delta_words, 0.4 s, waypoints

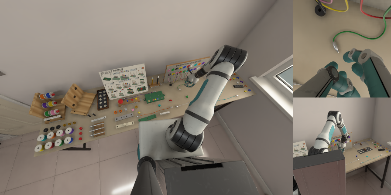R 405 810 610, -29 95 14, 88 32 -34, 38, tips 0 28 100, 16 -5 146, 15 22 147, -15 21 147, -15 -5 147. Base. Camera 917, 0 88 48, 100 0 0

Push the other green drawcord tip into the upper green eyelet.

R left 35 down 47 near 3 tipaway 1 cw 12 tipleft 4 open 1t500500501i500500500m500500500r500500500l500500500 B500500500
